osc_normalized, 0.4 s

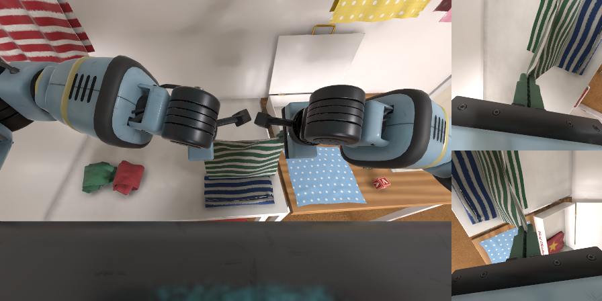R 434 -147 380, 51 4 -86, 85 6 52, 2. L 427 54 385, 52 3 -85, -85 -5 -52, 2. Base. Head 0 55. Camera 144 0 736, 57 0 -82, 0 -100 0

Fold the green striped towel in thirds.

[0.228, 0.020, 0.244, 0.009, -0.224, -0.006, 1.00, 0.229, 0.022, 0.250, 0.009, -0.216, -0.001, 1.00, 0.000, 0.000, 0.000, 0.000, 0.000]
